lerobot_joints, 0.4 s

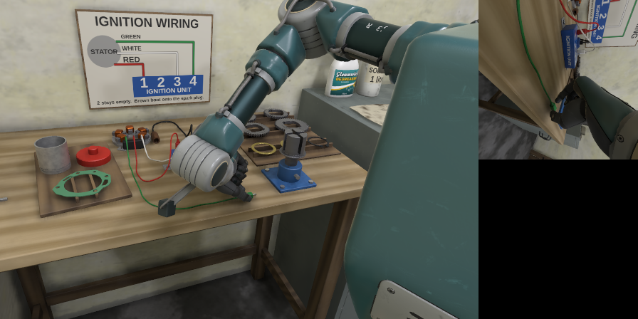R joints 97 21 -131 113 65 -107 107, 421 -190 18, -33 -63 -70, 89 -46 0, 10, tips 15 29 124, 15 64 125, 6 44 74, -10 40 66, -21 39 60. Torso joints 659. Base. Camera 59 288 427, 55 -69 -48, -75 -65 8
{"j1.pos": 96.5, "j2.pos": 21.4, "j3.pos": -130.9, "j4.pos": 112.6, "j5.pos": 65.5, "j6.pos": -106.7, "j7.pos": 107.0, "grip.pos": 10, "thumb_x.pos": 15.1, "thumb_y.pos": 29.3, "thumb_z.pos": 123.8, "index_x.pos": 15.1, "index_y.pos": 63.8, "index_z.pos": 125.4, "middle_x.pos": 6.3, "middle_y.pos": 43.9, "middle_z.pos": 74.0, "ring_x.pos": -9.6, "ring_y.pos": 40.4, "ring_z.pos": 66.2, "little_x.pos": -21.1, "little_y.pos": 38.9, "little_z.pos": 59.7, "t1.pos": 659.3, "forward.pos": 0.0, "left.pos": 0.0, "turn_left.pos": 0.0}

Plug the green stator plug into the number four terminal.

{"j1.pos": 95.9, "j2.pos": 21.2, "j3.pos": -131.1, "j4.pos": 112.3, "j5.pos": 64.9, "j6.pos": -106.4, "j7.pos": 107.3, "grip.pos": 10, "thumb_x.pos": 15.1, "thumb_y.pos": 29.3, "thumb_z.pos": 124.8, "index_x.pos": 14.8, "index_y.pos": 63.3, "index_z.pos": 125.3, "middle_x.pos": 6.1, "middle_y.pos": 44.2, "middle_z.pos": 73.3, "ring_x.pos": -9.7, "ring_y.pos": 39.8, "ring_z.pos": 65.4, "little_x.pos": -20.9, "little_y.pos": 38.8, "little_z.pos": 59.7, "t1.pos": 659.3, "forward.pos": 0.0, "left.pos": 0.0, "turn_left.pos": 0.0}
